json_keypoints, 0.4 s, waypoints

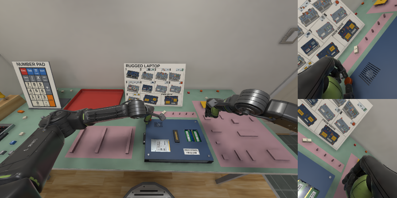R 431 -303 910, -1 0 -100, 100 -1 -1, 0, tips 21 44 80, 17 46 124, 6 43 75, -10 41 66, -23 39 59. L 460 -3 830, -1 1 -100, -93 36 1, 6, tips 18 -31 107, 18 -61 108, 6 -44 67, -10 -42 59, -21 -40 54. Base. Head 0 42. Camera 105 -1 1318, 74 0 -67, 0 -100 0
{"right": {"points": [431.4, -303.3, 1029.5, 420.6, -302.6, 909.6, 440.6, -302.8, 909.5], "thumb": [21.1, 44.1, 80.2], "index": [17.4, 46.3, 124.0], "middle": [6.0, 43.4, 74.6], "ring": [-10.3, 40.7, 66.2], "little": [-22.5, 38.6, 59.4]}, "left": {"points": [460.6, -3.7, 949.6, 447.5, 1.9, 829.7, 472.2, -7.5, 829.5], "thumb": [18.1, -31.4, 106.6], "index": [18.4, -61.4, 107.7], "middle": [6.1, -44.3, 66.7], "ring": [-10.2, -41.7, 59.4], "little": [-21.3, -40.3, 54.0]}, "base": [0.0, 0.0, 0.000], "head": [0.000, 0.734]}

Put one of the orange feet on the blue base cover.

{"right": {"points": [431.5, -304.2, 1029.1, 420.6, -303.4, 909.1, 440.6, -303.7, 909.0], "thumb": [21.5, 44.3, 81.0], "index": [16.8, 49.2, 125.1], "middle": [6.1, 43.6, 74.6], "ring": [-10.3, 40.0, 66.8], "little": [-22.5, 38.4, 60.1]}, "left": {"points": [462.2, -1.6, 942.6, 452.0, 2.9, 822.7, 470.7, -4.2, 822.6], "thumb": [17.4, -33.3, 105.5], "index": [18.9, -58.2, 106.4], "middle": [6.1, -44.4, 66.7], "ring": [-9.5, -41.3, 59.9], "little": [-20.8, -39.7, 54.4]}, "base": [0.0, -0.2, 0.000]}
